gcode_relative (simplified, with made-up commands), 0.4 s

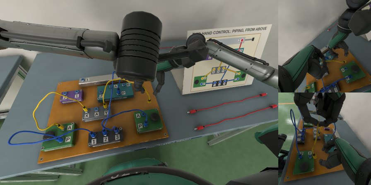R 380 -115 943, -29 16 -95, 46 89 0, 31, tips 15 23 125, 24 69 125, 6 70 125, -10 40 66, -22 39 60. L 346 -57 1033, 0 0 -100, -100 0 0, 0, tips 18 -39 106, 19 -51 108, 7 -45 63, -10 -43 56, -22 -42 51. Base. Head -11 49. Camera 116 -16 1316, 57 -13 -81, -20 -98 2

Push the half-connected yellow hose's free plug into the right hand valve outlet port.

T1 G91 G1 X0.2 Y0.1 Z0.3 A0.0 B0.1 C0.5 S31.4
T2 G91 G1 X0.3 Y0.6 Z-0.3
